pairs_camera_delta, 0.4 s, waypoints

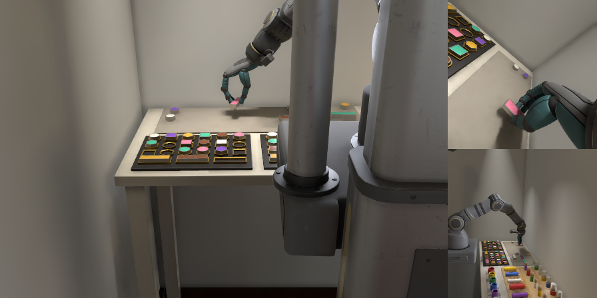R 32 -128 1184, 2 91 42, -95 -11 30, 13, tips 13 26 104, 18 52 105, 4 52 105. Base. Camera 430, -2 -91 -42

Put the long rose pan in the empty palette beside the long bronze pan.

position x=-10 y=+44 z=-107 rotation rx=+0.3 ry=+27.4 rz=+12.6 grip=-13 thumb thumb_x=+1 thumb_y=+9 thumb_z=-3 index index_x=-1 index_y=-6 index_z=-2 middle middle_x=+0 middle_y=-3 middle_z=-1 | base forward=+0 left=+0 turn_left=+0.0
